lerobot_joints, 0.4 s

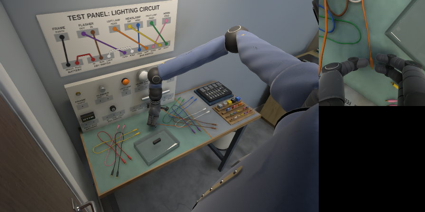R joints 87 38 -116 96 -62 -6 23, 750 -246 23, 1 0 -100, -56 83 0, 15, tips 0 -19 159, 15 18 160, -15 18 160. Torso joints 880. Base. Camera 110 247 912, 57 -47 -68, -62 -79 3
{"j1.pos": 86.8, "j2.pos": 38.4, "j3.pos": -115.7, "j4.pos": 96.4, "j5.pos": -62.3, "j6.pos": -6.1, "j7.pos": 23.2, "grip.pos": 10, "thumb_x.pos": 0.0, "thumb_y.pos": -19.4, "thumb_z.pos": 158.7, "index_x.pos": 15.2, "index_y.pos": 17.9, "index_z.pos": 160.0, "middle_x.pos": -15.2, "middle_y.pos": 18.2, "middle_z.pos": 159.5, "t1.pos": 879.6, "forward.pos": 0.0, "left.pos": 0.0, "turn_left.pos": 0.0}

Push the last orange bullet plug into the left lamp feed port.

{"j1.pos": 86.8, "j2.pos": 38.2, "j3.pos": -116.1, "j4.pos": 96.3, "j5.pos": -62.0, "j6.pos": -6.1, "j7.pos": 23.1, "grip.pos": 10, "thumb_x.pos": 0.0, "thumb_y.pos": -19.3, "thumb_z.pos": 158.6, "index_x.pos": 15.2, "index_y.pos": 17.8, "index_z.pos": 160.1, "middle_x.pos": -15.2, "middle_y.pos": 18.2, "middle_z.pos": 159.6, "t1.pos": 877.9, "forward.pos": 0.0, "left.pos": 0.1, "turn_left.pos": 0.0}
